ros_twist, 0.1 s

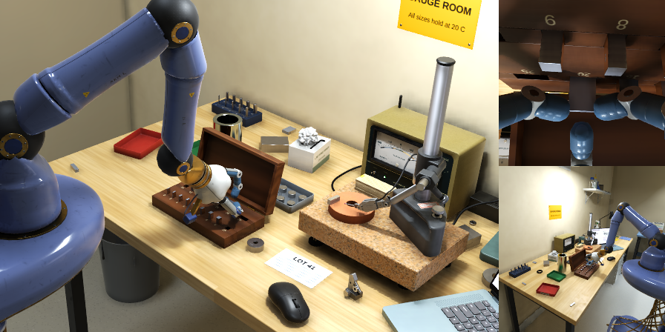R 555 -55 53, 71 1 -70, 31 90 32, 17, tips 0 -19 132, 16 10 134, -10 5 129. Base. Camera -467 -1067 942, 64 60 -48, 70 -71 3

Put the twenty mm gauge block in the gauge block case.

twist: {linear: {x: 0.000, y: 0.000, z: 0.000}, angular: {x: 0.00, y: 0.00, z: 0.00}}
gripper: {position: 0.013}
thumb: {thumb_x: 0.000, thumb_y: -0.020, thumb_z: 0.010}
index: {index_x: 0.031, index_y: 0.029, index_z: 0.021}
middle: {middle_x: 0.000, middle_y: 0.000, middle_z: 0.000}
cmd_vel: {linear: {x: 0.000, y: 0.000}, angular: {z: 0.00}}
